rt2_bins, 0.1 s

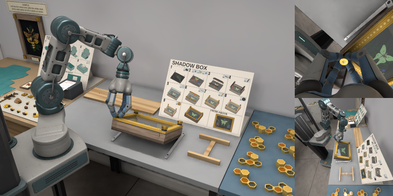R 366 -33 143, -42 -14 -90, 26 -96 3, 18, tips 0 -17 156, 17 0 156, 0 19 157, -19 0 157. Base. Camera -345 -940 846, 62 62 -48, 69 -72 -4

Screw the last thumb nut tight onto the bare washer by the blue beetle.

0 125 127 125 129 122 128 250 128 128 128 128 128 128 128 128 128 128 128 128 128 128 128
